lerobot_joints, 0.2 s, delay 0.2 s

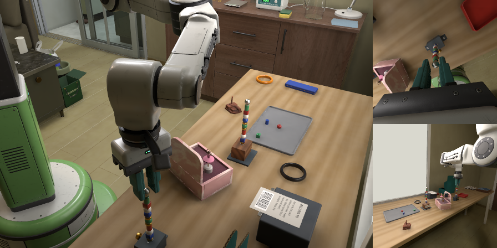R joints 74 93 97 54 -96 -86 131, 184 -614 959, 1 0 -100, -98 -22 -1, 22. Torso joints 389. Base. Camera 60 -1052 1413, 36 75 -56, 90 -43 0
{"j1.pos": 73.5, "j2.pos": 92.7, "j3.pos": 97.2, "j4.pos": 53.5, "j5.pos": -95.9, "j6.pos": -86.0, "j7.pos": 130.7, "grip.pos": 23, "t1.pos": 388.9, "forward.pos": 0.0, "left.pos": 0.0, "turn_left.pos": 0.0}

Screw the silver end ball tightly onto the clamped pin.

{"j1.pos": 73.8, "j2.pos": 93.4, "j3.pos": 99.1, "j4.pos": 53.1, "j5.pos": -98.0, "j6.pos": -85.2, "j7.pos": 78.6, "grip.pos": 23, "t1.pos": 389.4, "forward.pos": 0.0, "left.pos": 0.0, "turn_left.pos": 0.0}
